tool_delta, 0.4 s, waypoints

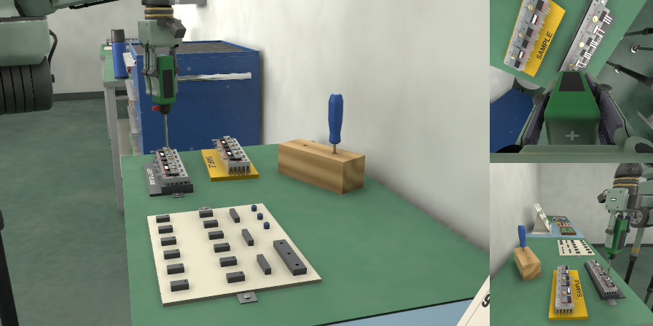R -190 172 1135, -1 100 -1, -75 -1 -66, 42. Base. Camera 1130, 0 30 95, 100 1 0

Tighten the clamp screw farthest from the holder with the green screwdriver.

R500501488500500499492 B500500500
